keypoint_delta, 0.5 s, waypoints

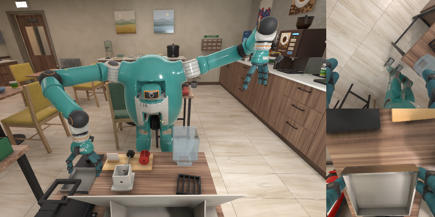R -344 514 509, -4 99 -17, 100 3 -4, 105, tips 0 -62 146, 12 60 147, -12 60 147. L 416 197 708, 0 100 0, -83 0 -56, 126, tips 0 75 145, 12 -74 147, -12 -74 147. Base. Camera 601, -1 41 91, 100 2 0

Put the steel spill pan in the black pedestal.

R488539443514501499484500500t500519502i500485502m500485501 L500500500
